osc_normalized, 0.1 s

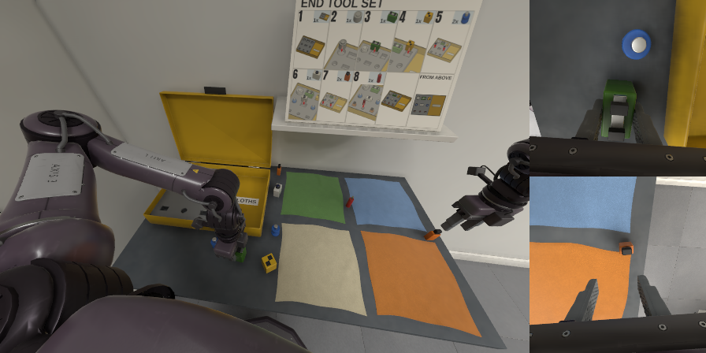R 589 -399 133, 0 0 -100, 38 -92 0, 50. L 310 205 39, 0 0 -100, 99 11 0, 36. Base. Head 22 45. Camera 131 30 608, 65 26 -71, 37 -93 0

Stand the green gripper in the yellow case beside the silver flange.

[0.000, 0.000, 0.000, 0.000, 0.000, 0.000, 0.09, -0.003, -0.002, 0.044, 0.000, 0.000, 0.000, 1.00, 0.000, 0.000, 0.000, 0.000, 0.000]
